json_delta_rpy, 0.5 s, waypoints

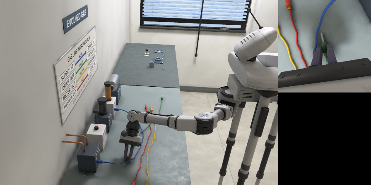R 803 298 866, 12 50 -86, 97 -23 0, 14. Base. Camera 688 1364 1812, 5 -89 -46, -100 -7 2

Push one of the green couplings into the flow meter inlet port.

{"arm": {"position": {"x": 2.5, "y": -28.7, "z": 25.5}, "rotation": {"roll": 0.1, "pitch": 0.0, "yaw": -8.7}, "grip": 0.00}, "base": {"forward": 0.1, "left": 0.0, "turn_left": 0.0}}
